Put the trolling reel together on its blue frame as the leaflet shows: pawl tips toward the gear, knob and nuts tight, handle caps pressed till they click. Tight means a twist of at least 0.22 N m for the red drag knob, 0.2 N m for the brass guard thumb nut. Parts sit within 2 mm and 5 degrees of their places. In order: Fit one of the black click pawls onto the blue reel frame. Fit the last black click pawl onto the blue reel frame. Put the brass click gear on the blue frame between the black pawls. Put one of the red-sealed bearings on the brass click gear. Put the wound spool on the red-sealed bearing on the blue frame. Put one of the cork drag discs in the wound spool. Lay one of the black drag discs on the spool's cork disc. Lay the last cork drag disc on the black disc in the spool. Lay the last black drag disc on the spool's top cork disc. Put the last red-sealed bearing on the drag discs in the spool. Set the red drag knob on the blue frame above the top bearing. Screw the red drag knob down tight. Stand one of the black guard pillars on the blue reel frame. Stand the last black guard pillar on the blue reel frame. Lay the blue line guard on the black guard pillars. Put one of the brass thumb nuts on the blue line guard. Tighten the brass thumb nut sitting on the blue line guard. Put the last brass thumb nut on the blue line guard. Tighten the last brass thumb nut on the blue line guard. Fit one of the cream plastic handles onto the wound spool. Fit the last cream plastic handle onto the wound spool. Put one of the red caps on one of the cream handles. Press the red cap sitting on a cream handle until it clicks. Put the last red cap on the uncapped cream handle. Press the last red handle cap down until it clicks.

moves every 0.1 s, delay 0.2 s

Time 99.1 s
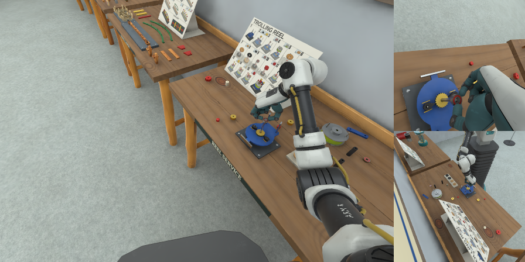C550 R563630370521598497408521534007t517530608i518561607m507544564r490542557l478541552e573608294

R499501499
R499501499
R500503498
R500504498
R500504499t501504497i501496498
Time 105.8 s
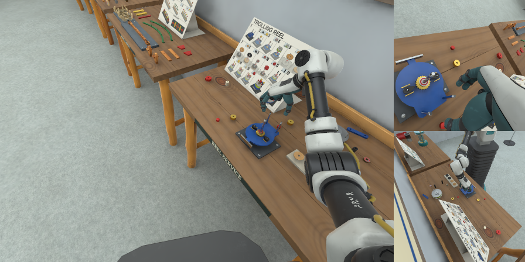C550 R579626381514599494418515556060t515510624i523584626m506586625r490540566l479539559e580599298

R532492495501520501500i500496500m500495500r500500501l500500501
R532493495501520501500i500496500m500495500r500500501
R530495495502519501500t500504500i500499500m500499500r500500499l500500499
R530496495502519501500t500499500r500500499l501500500
R530498495502520501500t500499500i500499500m500499500
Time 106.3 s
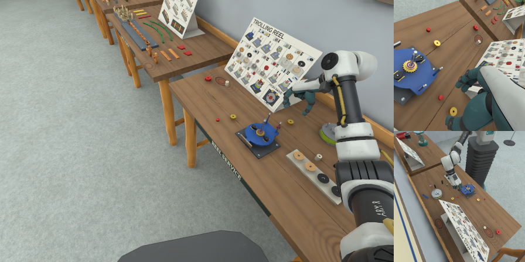C550 R596622379508599492443511581055t515513624i523582625m506582625r490540567l479539560e593596290

R531499495502520501500
R530501495502519501500
R530502495502520501500
R531503495503520501500
R531504494503520500500
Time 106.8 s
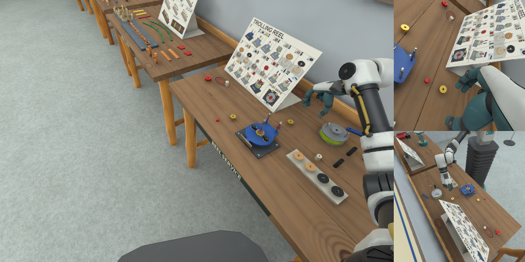C550 R612623377503600493474508596054t515513624i523581625m506581626r490540566l479539560e602593282

R531506494502520500500
R532508495502520500500
R534510495502519500500
R535513494502519500500
R534520494502518499500
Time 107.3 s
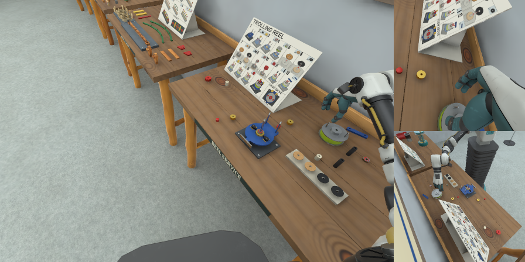C550 R627626376500600496506504600054t515513624i523581625m506581626r490540566l479539560e606591277

R529524495502516499500
R518524496502511499500
R507519498501506499500
R500512499
R499503499
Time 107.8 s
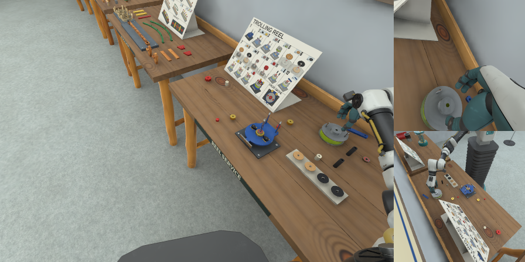C550 R643638374500600500535501594054t515513624i523581625m506581626r490540566l479539560e605594276

hold
hold
hold
R498506499500501500500
R498513500
R498515500
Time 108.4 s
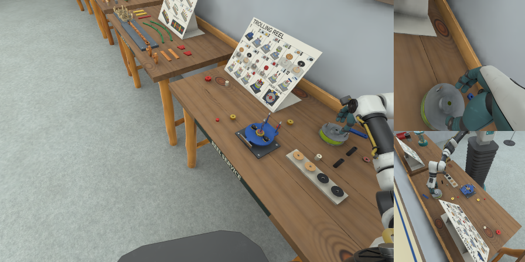C550 R643641374500600499536500593054t515513624i523581625m506581626r490540566l479539560e604595276

R498511500
R498508499
R499504498
hold
R499499498
